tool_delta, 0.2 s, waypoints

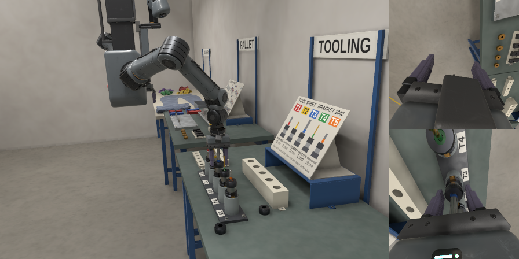R 80 480 1285, 0 100 0, -99 0 -15, 51. L -357 337 2223, 0 100 0, 97 0 -25, 94. Base. Camera 1446, -1 25 97, 100 5 0

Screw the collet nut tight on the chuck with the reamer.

R500500500500501446500 L500500500
